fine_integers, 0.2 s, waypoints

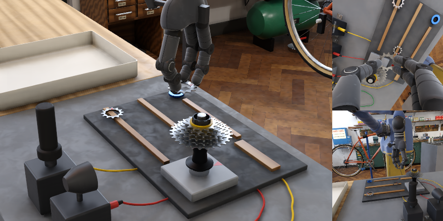R 834 -258 190, -1 0 -100, -97 -25 1, 29, tips 0 -26 177, 15 25 178, -15 25 178. Camera 1470 462 630, -56 -68 -47, -78 63 1
83399,-25827,18985,24798,-19150,-93,2865,0,-2632,17676,1517,2496,17844,-1517,2468,17840

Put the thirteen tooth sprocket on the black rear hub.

85153,-20765,19582,25552,-18198,-126,1383,0,-1435,17304,1517,1617,17564,-1517,1588,17560
